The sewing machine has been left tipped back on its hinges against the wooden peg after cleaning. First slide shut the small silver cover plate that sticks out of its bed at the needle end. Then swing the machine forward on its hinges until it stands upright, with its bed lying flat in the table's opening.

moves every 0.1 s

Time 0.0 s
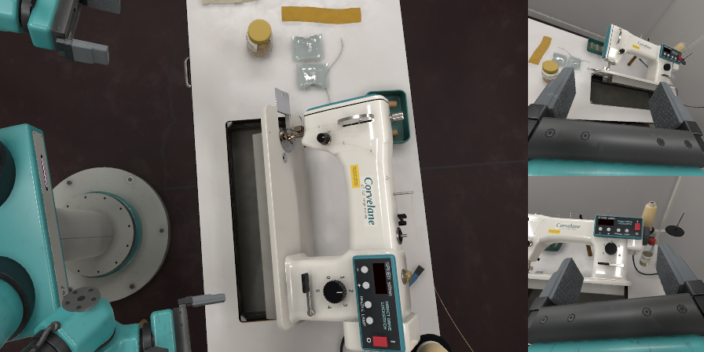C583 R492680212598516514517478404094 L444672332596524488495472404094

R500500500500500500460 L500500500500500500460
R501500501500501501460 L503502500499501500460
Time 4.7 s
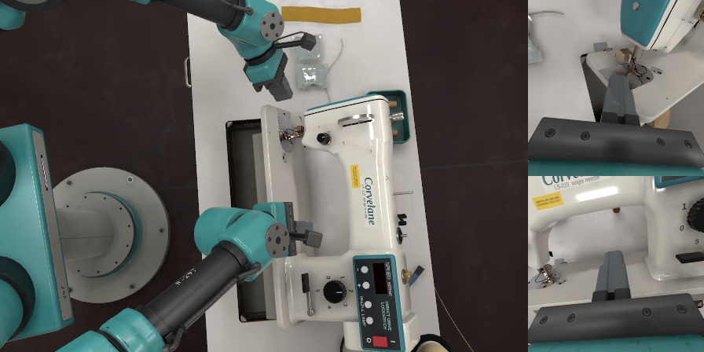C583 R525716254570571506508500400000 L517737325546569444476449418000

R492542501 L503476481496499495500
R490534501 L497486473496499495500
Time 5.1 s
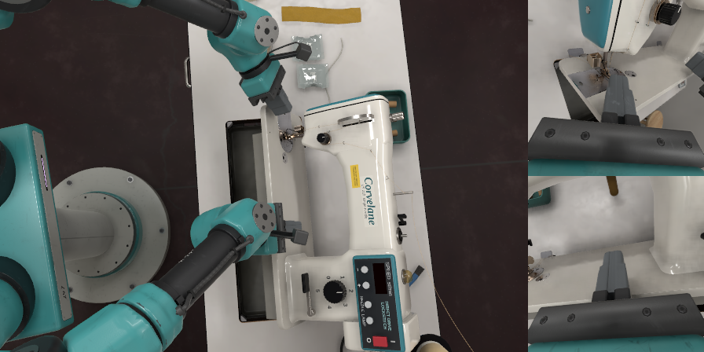C583 R521729254570572506508500400000 L516731314551562440473446420000

R493509499 L492504490
R494506499 L492505496
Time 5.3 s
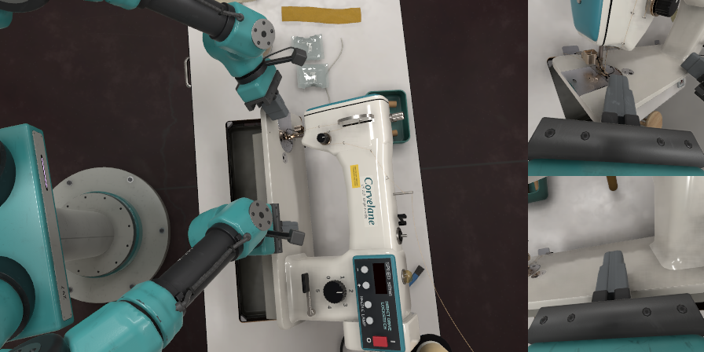C583 R520731254569572506508500400000 L514732313551562440473446421000

R492505499 L492505498
R490506499 L492505499
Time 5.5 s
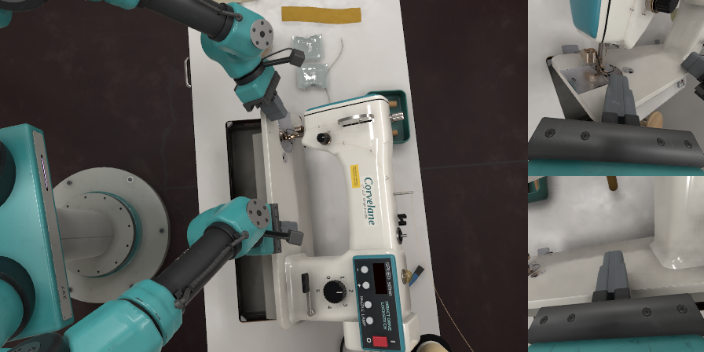C583 R520731254570571506509500400000 L513733312552561440472446420000

R486508499 L488508499
R483510498 L484510499
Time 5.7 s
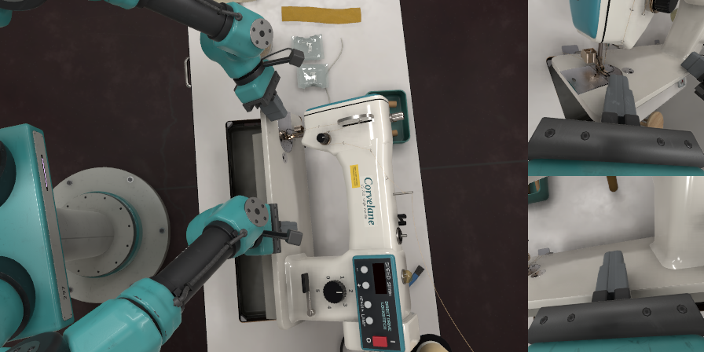C583 R519731254570571506509500400000 L513733312552561440472446420000

R480512498 L481512498
R479513498 L479514498
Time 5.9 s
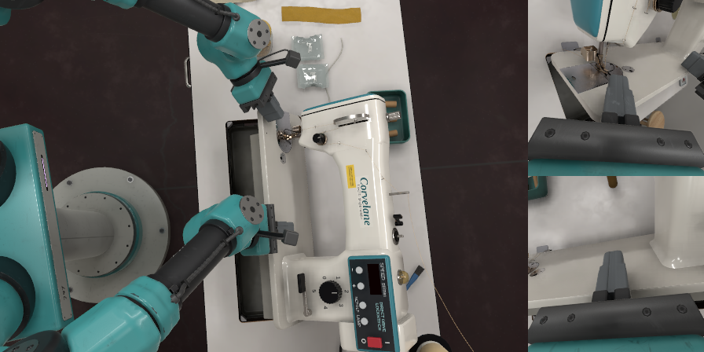C583 R517732254570571506509500400000 L511734312552561440471447420000

R480512498 L478514498
R481510498 L479514498
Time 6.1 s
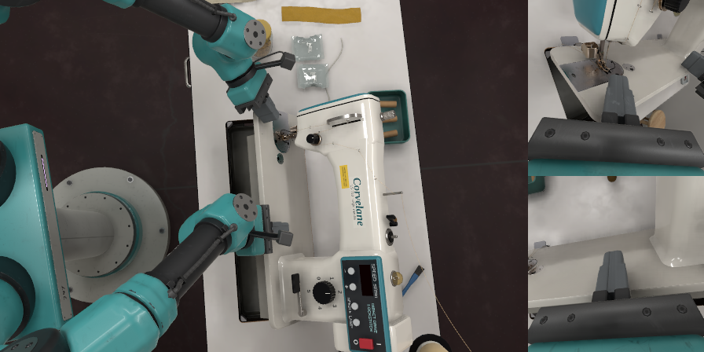C583 R515734253570571506509500400000 L509736312552561441471447420000

R485506498499500501500 L481513498
R492498499 L484511499
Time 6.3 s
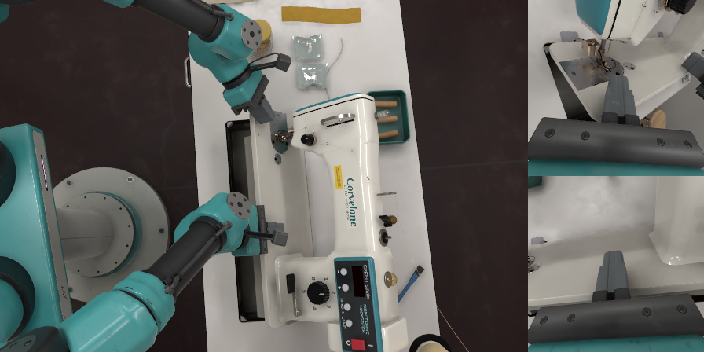C583 R512735253570572506509500400000 L507737312553561441471447420000

R502489500 L487508499
R514477501500500499500
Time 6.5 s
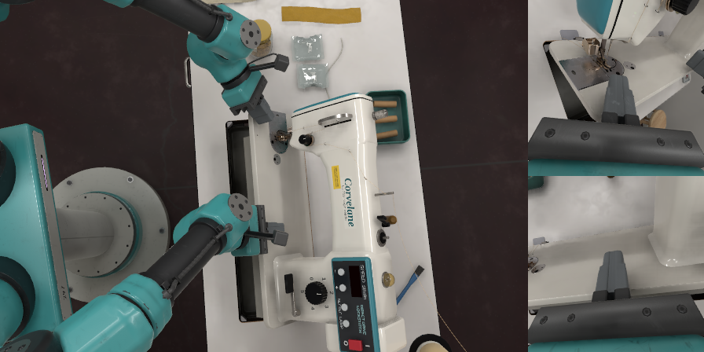C583 R514732253569572506509500400000 L507737312553561441471447420000

R521468501500500497500 L489506499
R524464501501500496500
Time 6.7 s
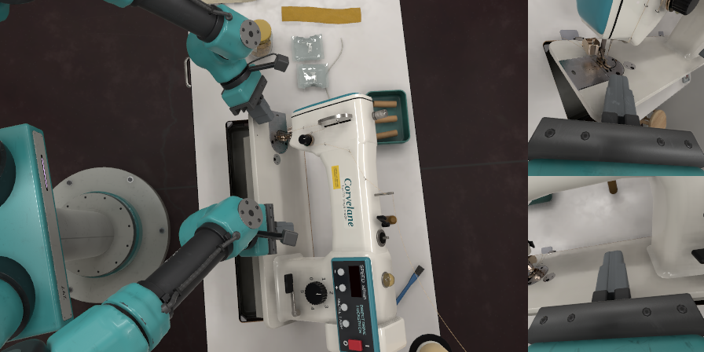C583 R519725254571570506509499400000 L507737312553561441471447420000

R526464500501501495500 L489506499
R528467500501501495500 L489506499
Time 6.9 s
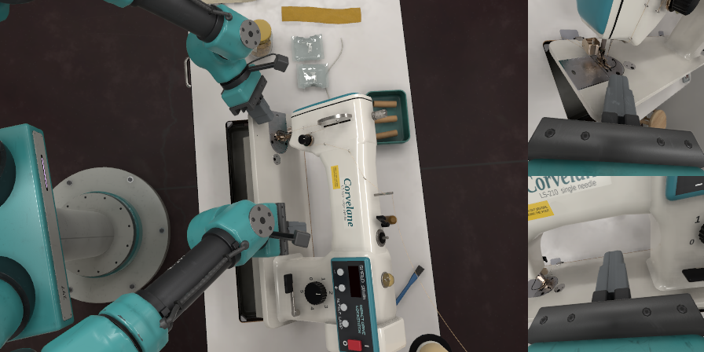C583 R523719253573568506508500400000 L507737312553561441471447420000

R530471500502501496500 L489506499
R531479500501501497500 L489506499
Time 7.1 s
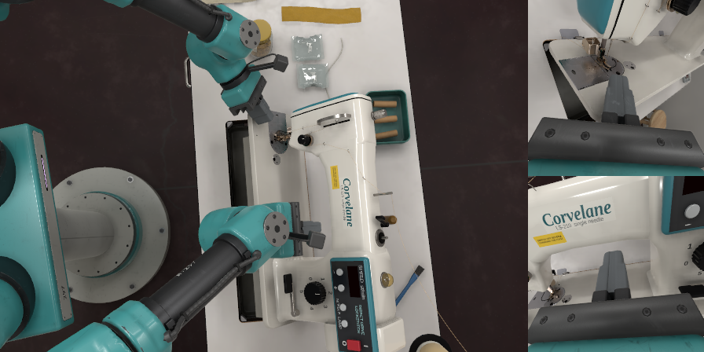C583 R531711253576565506507501400000 L506738312553561441471447420000

R530488501500500498500 L489506499
R521497502500499500500 L488506499
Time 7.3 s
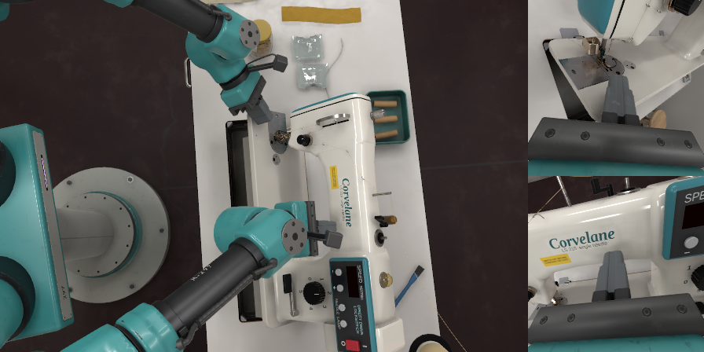C583 R537709254576565506507501400000 L506738312553561441471447420000

R510501500499498501500 L488506499
R503504500 L488506499
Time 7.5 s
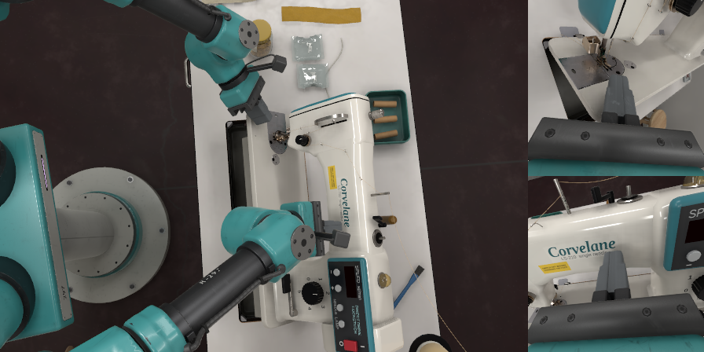C583 R539710254575565506509500400000 L505738311553561440471447420000

R500505500 L488506499
R497504500 L488506499
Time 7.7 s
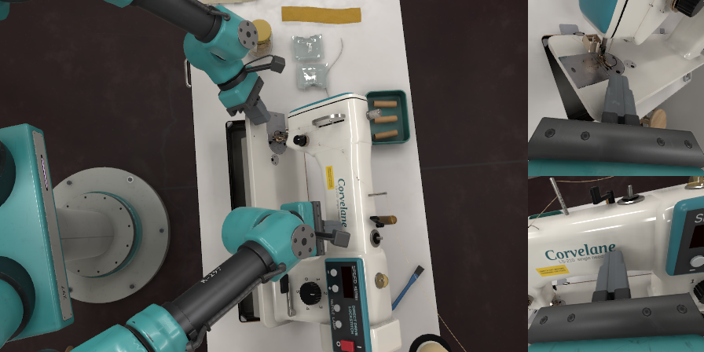C583 R539711254575565506509500400000 L505739311553561440471447420000

R495503500500500501500 L488507499
R493501500 L488507499
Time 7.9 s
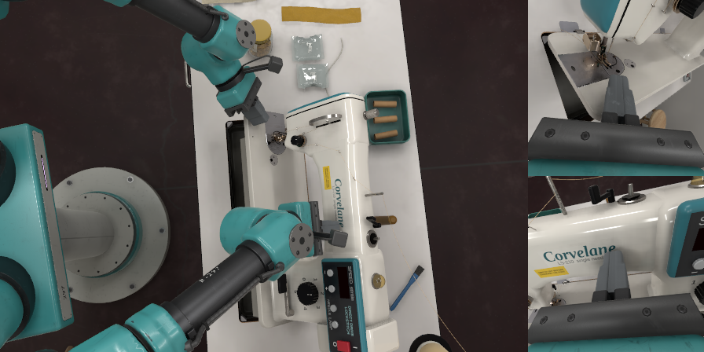C583 R538711254575566507509500400000 L504740311553560441472446420000

R491500499 L489507499
R490500499 L489507499
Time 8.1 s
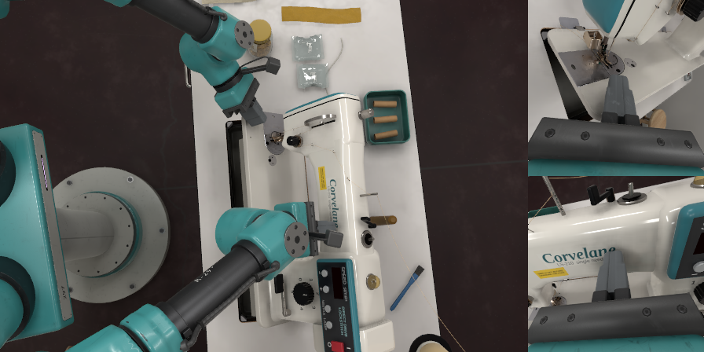C583 R535712254575566507509500400000 L502741311553561441472446420000

R491500499 L490504499500500502500
R493500499 L492498499503497500500
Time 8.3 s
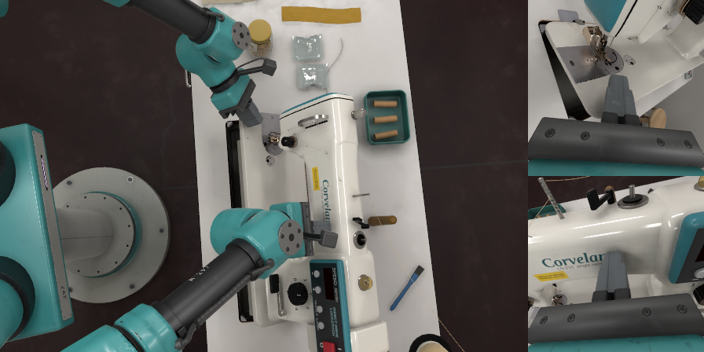C583 R533712254575566507509500400000 L500742311553561441473447420000

R495500500 L496489497507493498500
R500501500 L499476491510492495500
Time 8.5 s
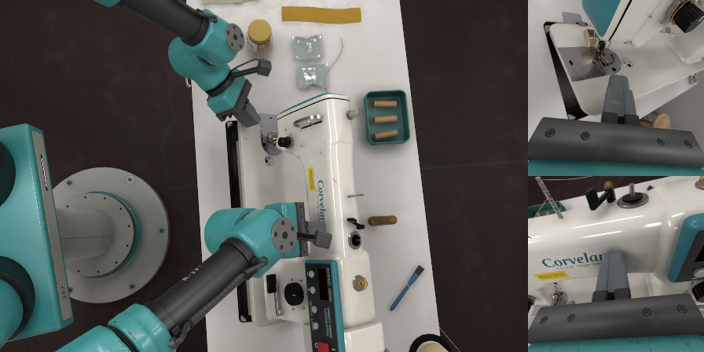C583 R531711253575566506508500400000 L500738310558563448477452415000

R503501500500500500500 L502465485512493493500
R504502500 L505461481512493493500
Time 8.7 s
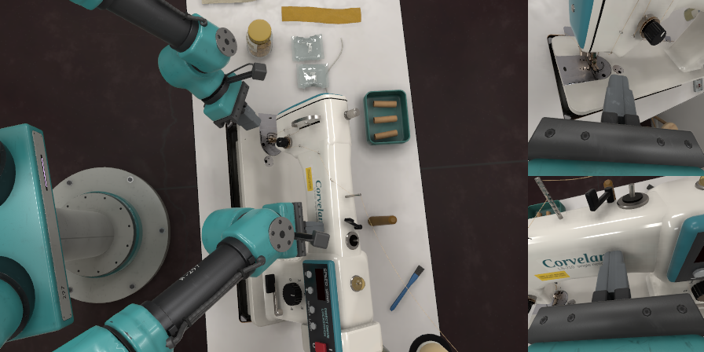C583 R530711253575566506508500400000 L500730306564564457479462410000

R505502500 L509461479512493493500
L515461477512493493500
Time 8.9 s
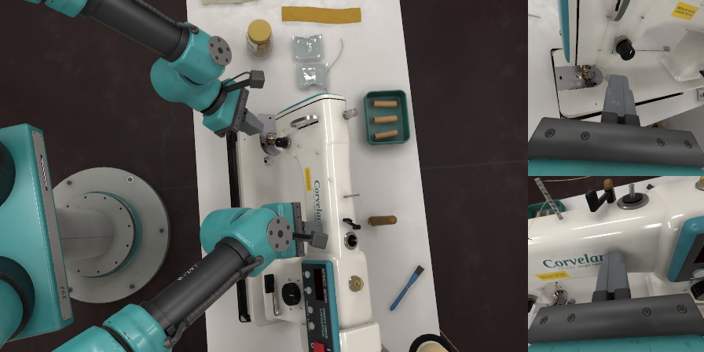C583 R530711253575566506508500400000 L502721302569564467482471406000

R506503500 L522465477511493494500
L530471481511492494500
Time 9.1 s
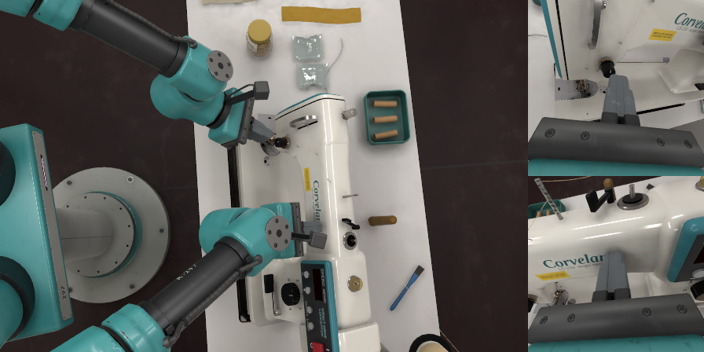C583 R529711253575566506508500400000 L506716298573564474485478404000

R507504500 L536477485511491495500
L537486492510489498500
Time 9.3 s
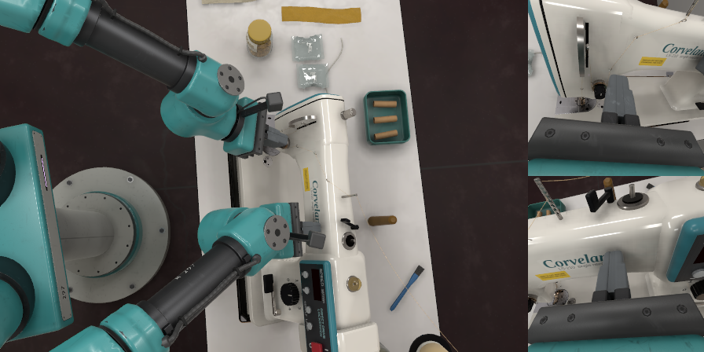C583 R529711253575566506508500400000 L515710294577562487493488401000

R508504500 L533495500509488501500
R508504500 L525500503508489503500
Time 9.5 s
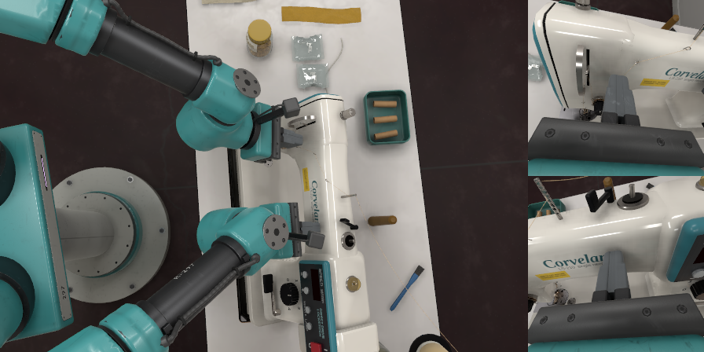C583 R529711253575566506508500400000 L521709294577564495500493400000

R508504500500499501500 L515502503507491504500
L509503503504494503500
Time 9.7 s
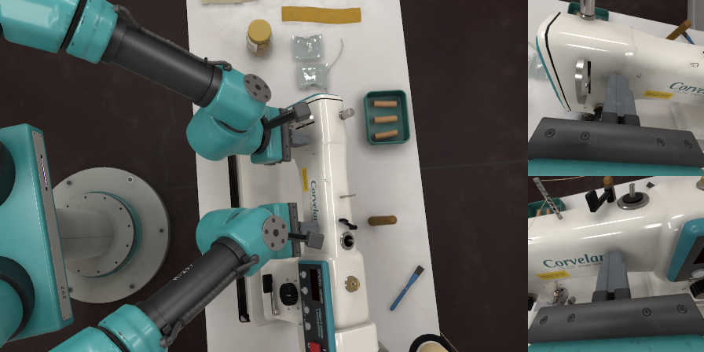C583 R528711253574566506509500400000 L524710295574567506508500400000

R509504500 L507504502
L507505501
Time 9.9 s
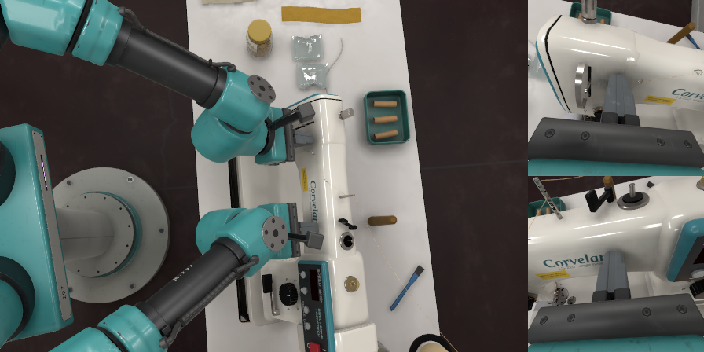C583 R528711253574566506508500400000 L526711295574567507509500400000

L507504501
R510504500
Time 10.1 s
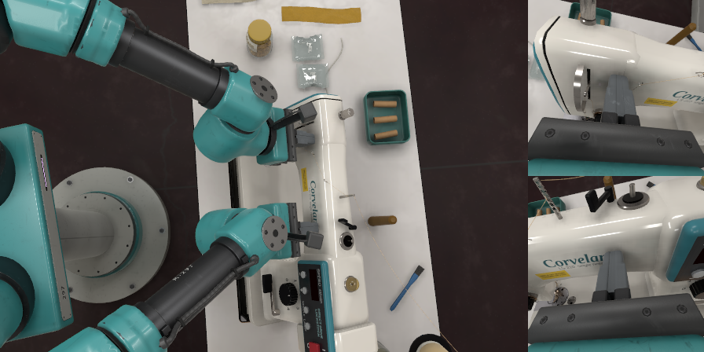C583 R528711253574566506509500400000 L526711295574567506509500400000

L504502501
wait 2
R506504500 L501502500
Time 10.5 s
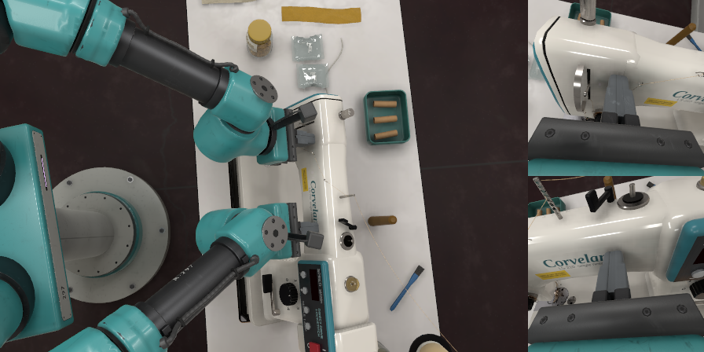C583 R528711253574566506509500400000 L526711295574567506509500400000

R502504500 L498503500
R496505499500500502500 L493503500500500501500
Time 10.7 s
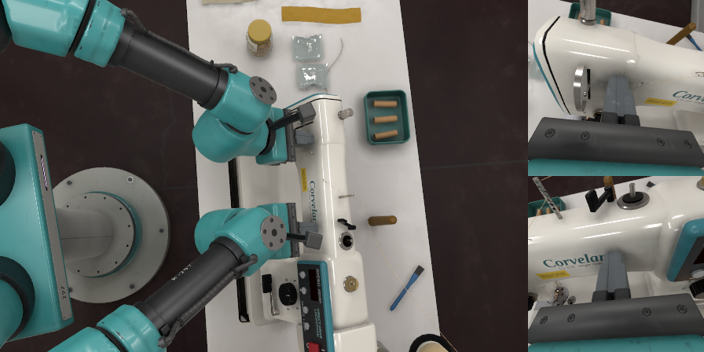C583 R527711253575566506509500400000 L525711295574567506509500400000

R492505499 L489504499500500502500
R488506499500500503500 L487505499500500503500
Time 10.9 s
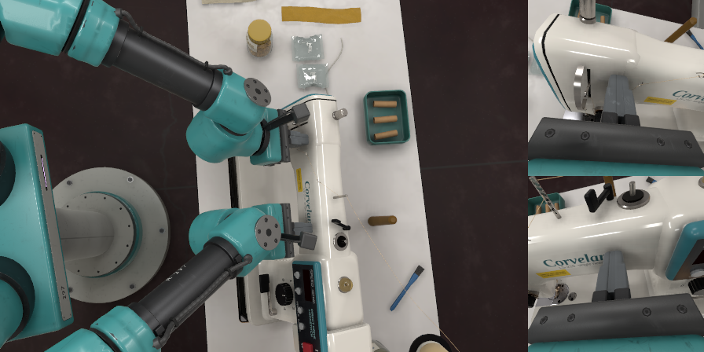C583 R524712253574567506508500400000 L522711295574567506509500400000

R487507499499500504500 L486506499500500504500
R487508499499500504500 L487507499500500504500
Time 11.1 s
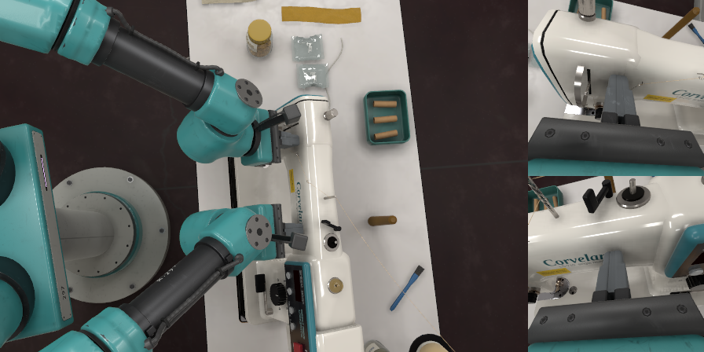C583 R521712253572569506508500400000 L519712295572569506509500400000

R489509499500499504500 L489508499500500504500
R491509499500499504500 L491508499500500504500
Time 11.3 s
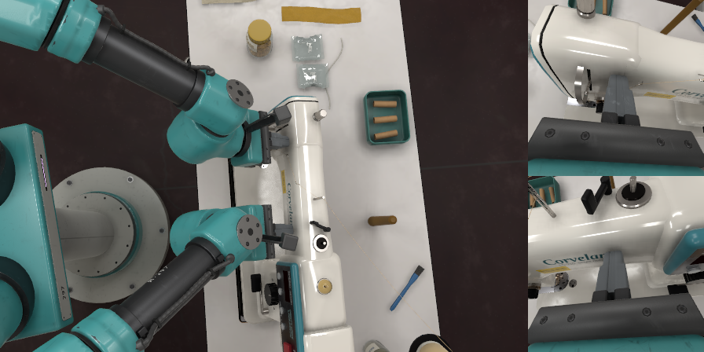C583 R515713252570571506508500400000 L513713294570572506509500400000

R494509499500500504500 L494508500500500503500
R497508500500500503500 L497508500500500502500
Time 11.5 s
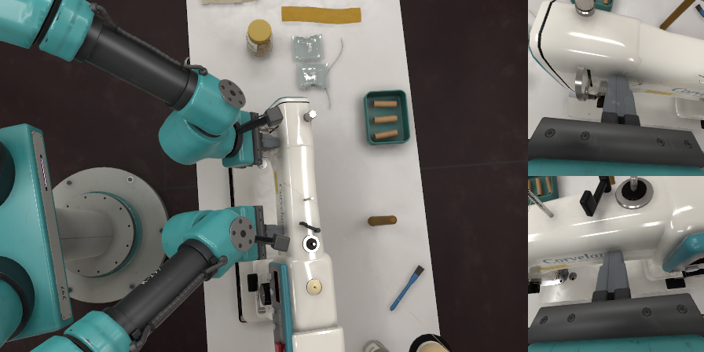C583 R511715252568573506508500400000 L508714294567574506508500400000

R499508500499500502500 L500507500500500502500
R501507500500499502500 L502506500500500502500
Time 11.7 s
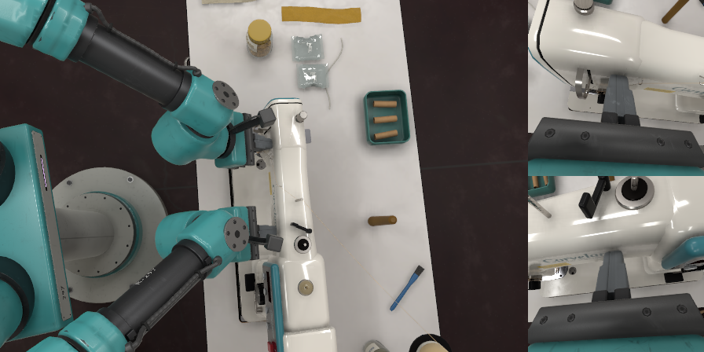C583 R507716251566575505508500400000 L505715293566575505508500400000

R502506500500499502500 L503506500500500501500
R503506500500500502500 L504505500500499501500
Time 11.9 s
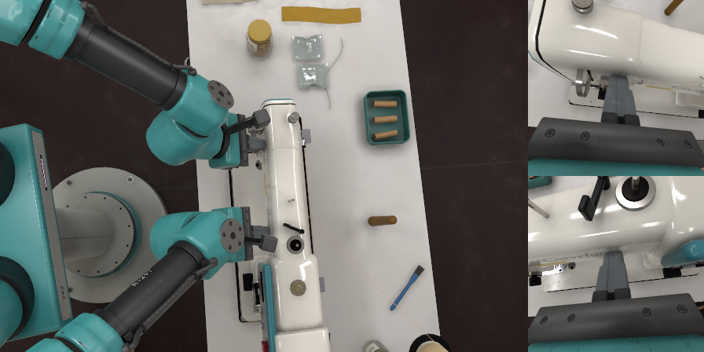C583 R504717251564577505509500400000 L502716293564577505508500400000

R504506500500500501500 L504505500500499501500
R504505500500499500500 L505505501500500500500
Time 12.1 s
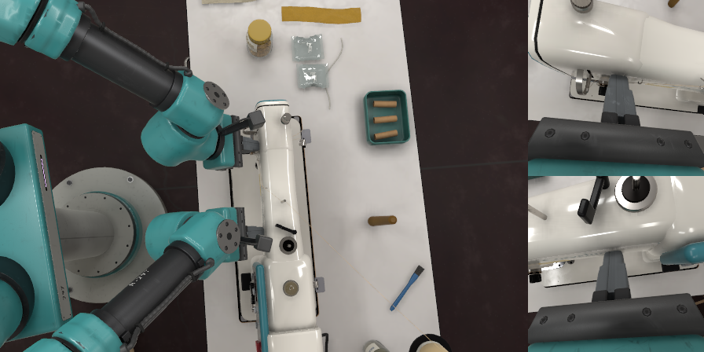C583 R501719251562578505508500400000 L499717293561579505509500400000

R503505500500499500500 L504504501500500500500
R502504500 L503503500
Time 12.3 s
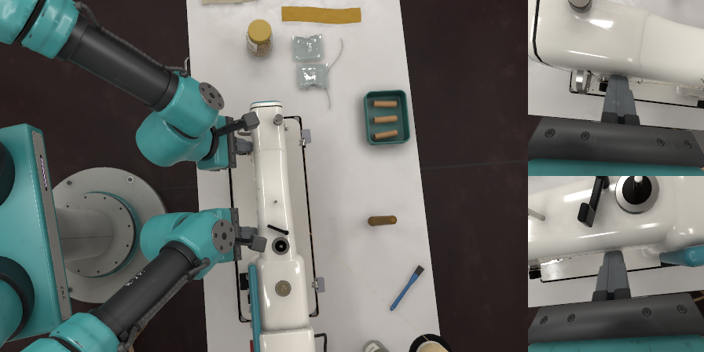C583 R498720251560580505509500400000 L495719293559581504508500400000

R501502500501500498500 L502502500
R501501500 L502502500
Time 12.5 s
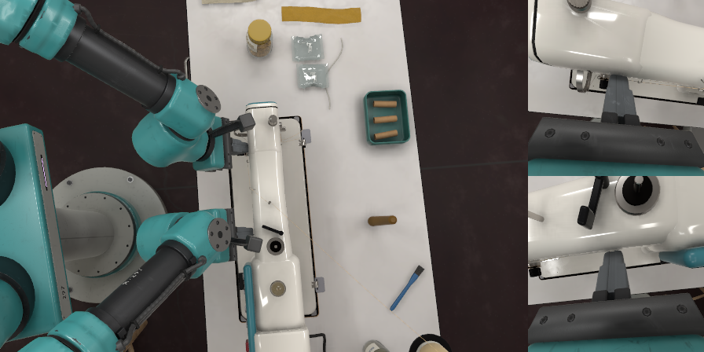C583 R497721251560580505509500400000 L494720292559581505508500400000

R497503499 L498503500
R496504499 L497504500
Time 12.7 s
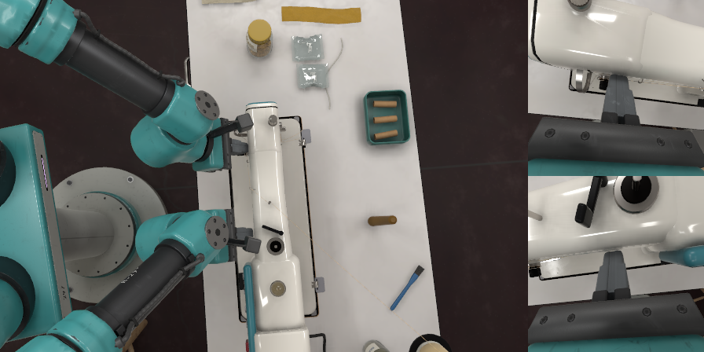C583 R496722250561579506509500400000 L494721292561579505509500400000

R497501500
hold
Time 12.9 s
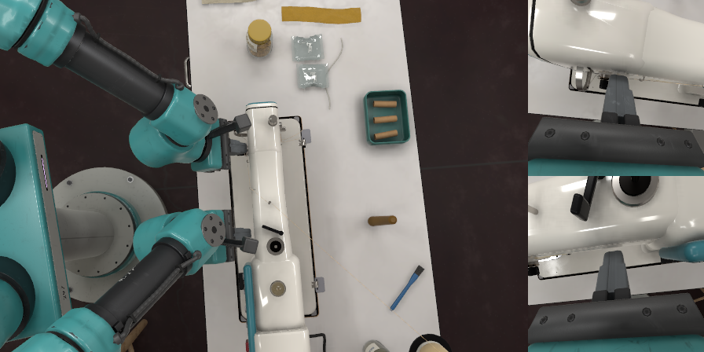C583 R495722250561579506509500400000 L493721292561579505509500400000

hold
hold
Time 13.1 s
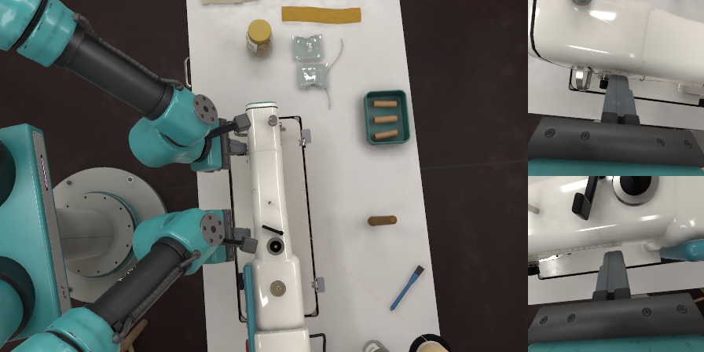C583 R495722250561579506509500400000 L493721292561579505509500400000

R493497498500500499500 L492496500
R485492496500500499540 L483492501500500499540
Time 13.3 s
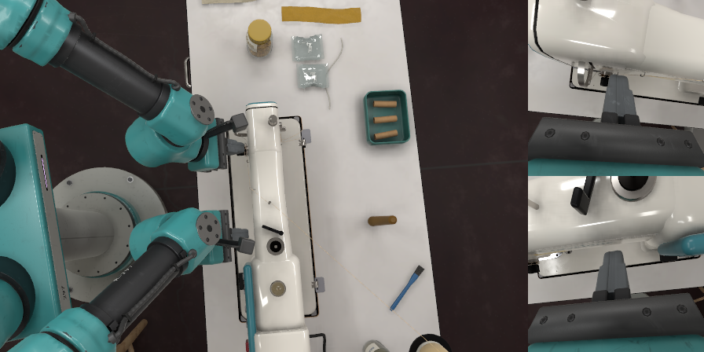C583 R493721250562578506509500400000 L491720292561579505509500400000

R476486493500500498540 L475486503500500498540
R471483489500500498540 L470483506500500498540
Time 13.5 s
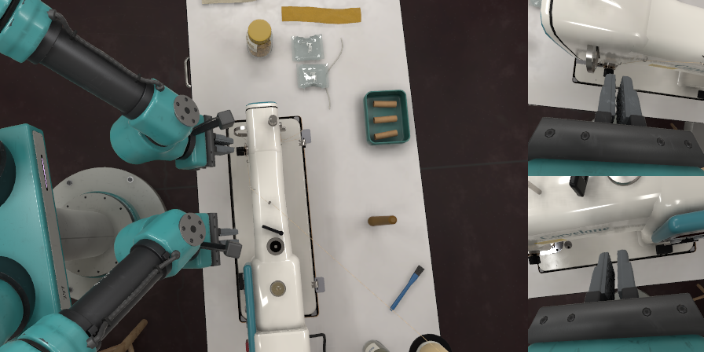C583 R488718248563577506509500400013 L485717293563578505509499400011

R469479487500500497540 L467479508501500497540
R472478485500500498540 L469479510501500498540
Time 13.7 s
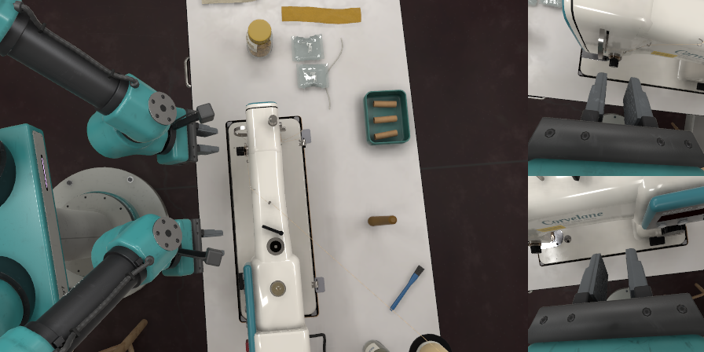C583 R481713245565576506509500400031 L478712295565576506509500400029

R473477484500500498540 L470477512500500498540
R477479484500500498540 L475479512500500498540
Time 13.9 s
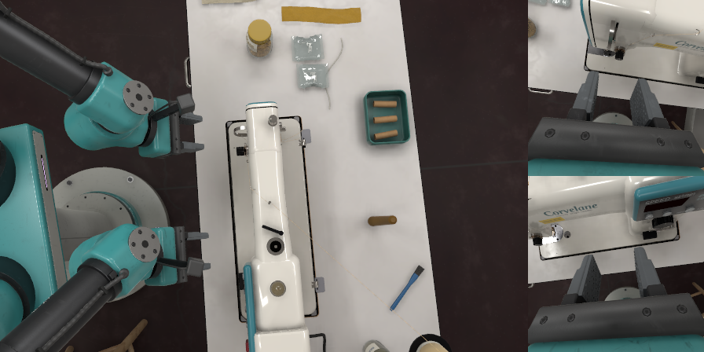C583 R476708241566575506509500400049 L472707298566575505509500400047

R483484487500501498540 L482484509500500498540
R490490492500501499540 L489490506500500499540
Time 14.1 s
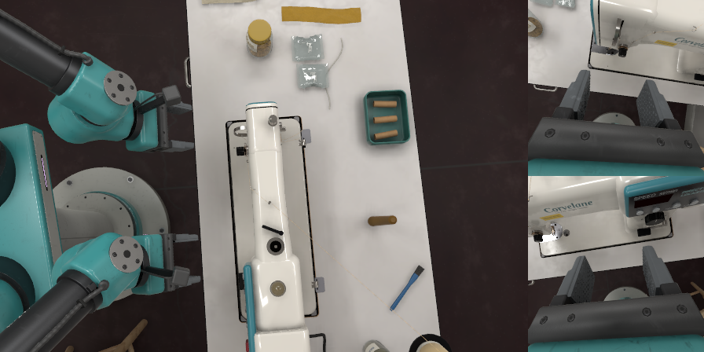C583 R473705239567574506508500400067 L468704300567574505508500400065

R496495497500500500500 L494495504500500500533
hold
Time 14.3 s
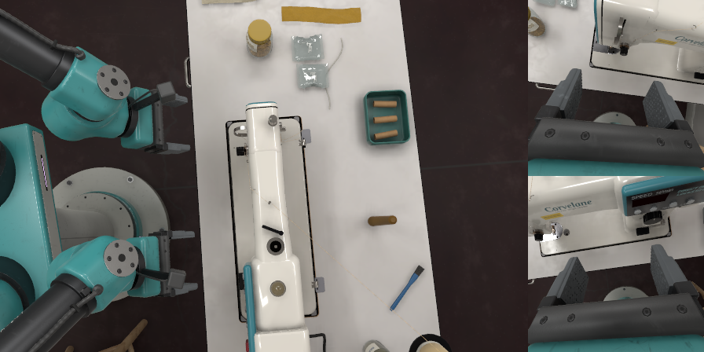C583 R472704238567574506509500400085 L467703300567574505508500400083

R500500500
hold
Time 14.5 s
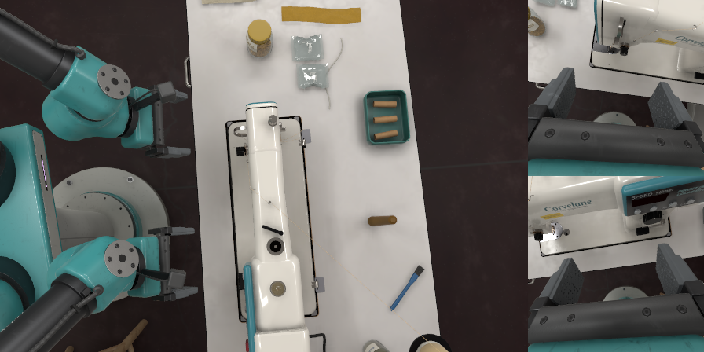C583 R472704238567574506509500400093 L467703300567574505508500400093

hold
hold
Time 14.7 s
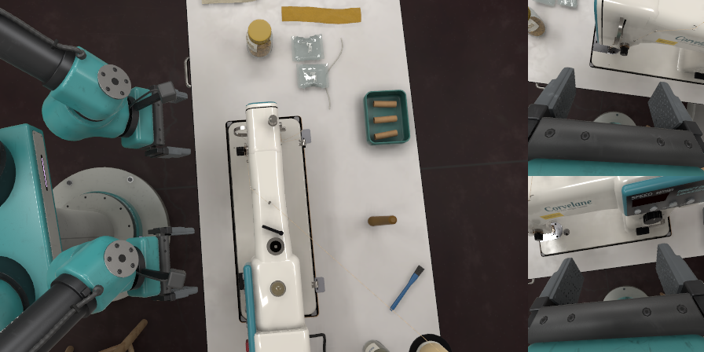C583 R472704238567574506509500400093 L467703300567574505508500400093

hold
hold
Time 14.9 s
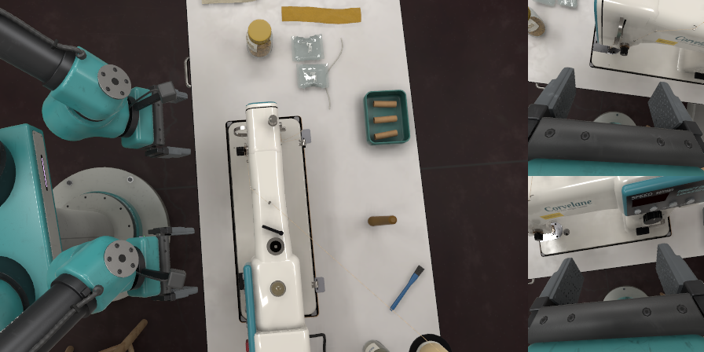C583 R472704238567574506509500400093 L467703300567574505508500400093

hold
hold
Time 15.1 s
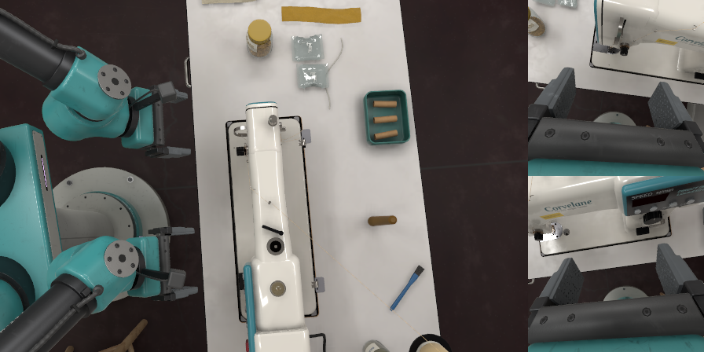C583 R472704238567574506509500400093 L467703300567574505508500400093

done
